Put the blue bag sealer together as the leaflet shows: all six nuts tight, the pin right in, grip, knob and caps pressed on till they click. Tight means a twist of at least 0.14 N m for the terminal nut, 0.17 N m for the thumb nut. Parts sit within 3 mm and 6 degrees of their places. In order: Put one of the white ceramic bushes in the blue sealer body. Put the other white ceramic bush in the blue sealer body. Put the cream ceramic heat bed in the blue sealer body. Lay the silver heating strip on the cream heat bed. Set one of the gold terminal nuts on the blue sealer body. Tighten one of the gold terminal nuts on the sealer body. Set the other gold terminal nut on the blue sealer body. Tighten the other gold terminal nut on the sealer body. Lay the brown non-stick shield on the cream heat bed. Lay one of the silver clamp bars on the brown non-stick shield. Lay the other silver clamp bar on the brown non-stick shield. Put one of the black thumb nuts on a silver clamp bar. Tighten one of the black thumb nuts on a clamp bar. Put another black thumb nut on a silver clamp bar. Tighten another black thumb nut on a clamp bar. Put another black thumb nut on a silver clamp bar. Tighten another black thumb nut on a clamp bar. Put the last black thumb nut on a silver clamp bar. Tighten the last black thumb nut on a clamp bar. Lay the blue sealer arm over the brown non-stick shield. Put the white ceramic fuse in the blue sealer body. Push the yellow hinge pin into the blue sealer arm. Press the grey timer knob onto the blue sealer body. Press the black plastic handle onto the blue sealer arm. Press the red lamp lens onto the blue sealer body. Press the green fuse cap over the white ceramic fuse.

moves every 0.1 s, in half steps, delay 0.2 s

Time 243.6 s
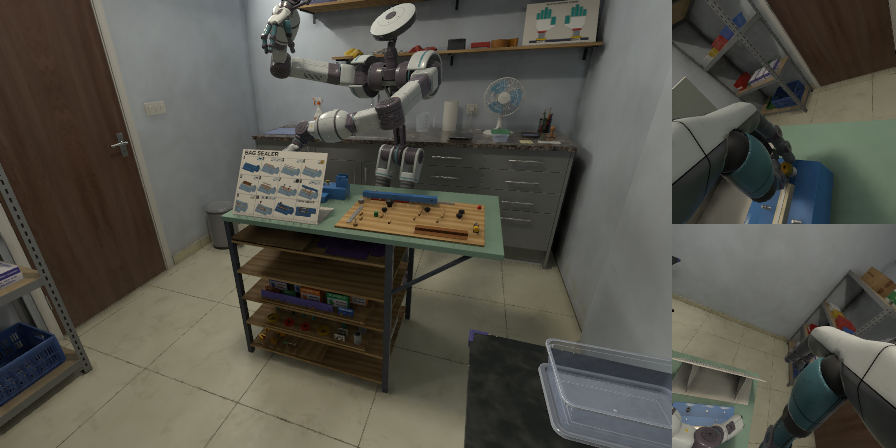C525 R440480680500600500438500422119t521486652i530630654m506630655e421494787 L430625674498599488594506533000t508447648i534428654m508434652e558550640

L505506503503540499500
L505508504503526499500t512488496i496516494m498512494
Lt512488496i495517494
Lm499512494
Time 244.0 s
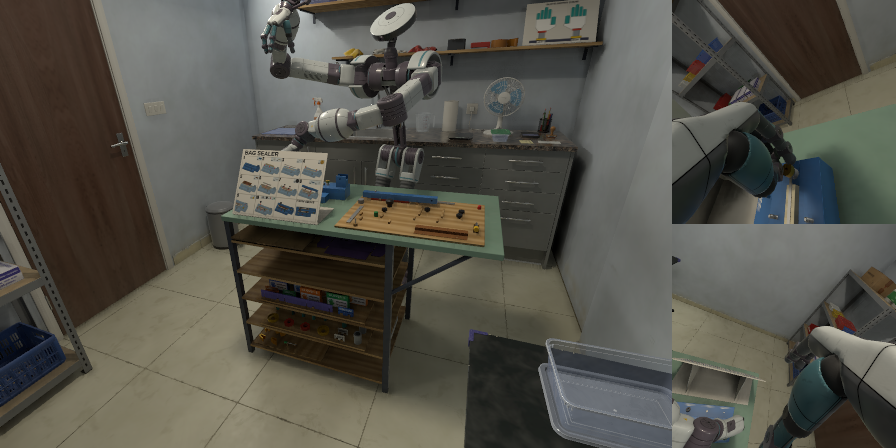C525 R440480680500600500438500422119t521486652i530630654m506630655e421494787 L429625674495599488600506507000t512439646i535430655m509433653e560545636

Lt512487495i495518493m500512494
L500500500500500500500t512486495
Lm498513493
Li495519493m498513493
